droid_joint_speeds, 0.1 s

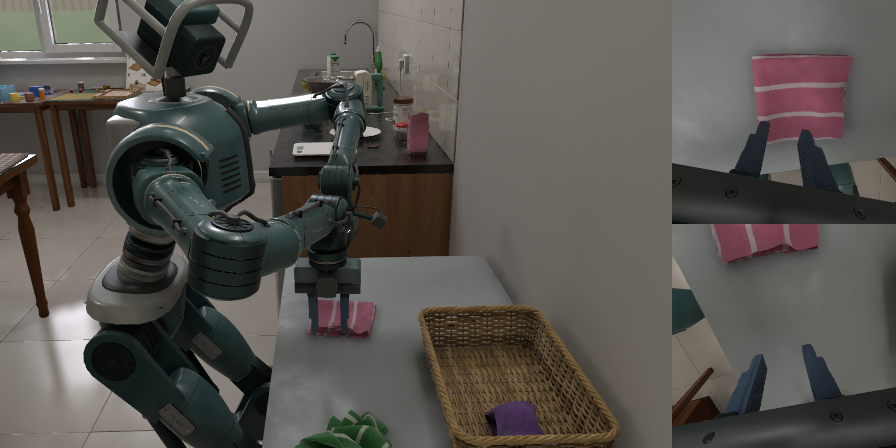R joints 87 66 -100 136 80 -81 -15, 313 -228 853, 1 1 -100, 100 -8 1, 40. L joints 99 6 -109 108 94 -71 75, 330 -33 851, -1 2 -100, -40 -92 -2, 32. Torso joints 342. Base. Camera 318 -1151 1395, 1 93 -36, 100 -1 -1

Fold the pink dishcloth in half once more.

[0.03, 0.26, 0.04, -0.03, 0.07, -0.01, -0.25, 0.64, -0.20, -0.66, 0.07, -0.77, 0.03, -0.08, 0.57, 0.71, 0.000, 0.000, 0.000, 0.00]
